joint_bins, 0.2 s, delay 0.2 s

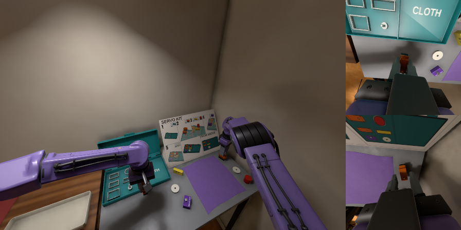R joints 117 8 -32 62 49 -72 -41, 588 -476 862, 0 0 -100, 41 -91 0, 34. L joints 116 20 65 101 -43 -85 100, 457 26 906, 0 0 -100, 7 -100 0, 19. Torso joints 683. Base. Camera 138 -23 1427, 85 -21 -47, -24 -97 0

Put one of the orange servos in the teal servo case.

128 128 128 128 128 128 128 93 133 131 117 121 131 132 158 0 128 128 128 128
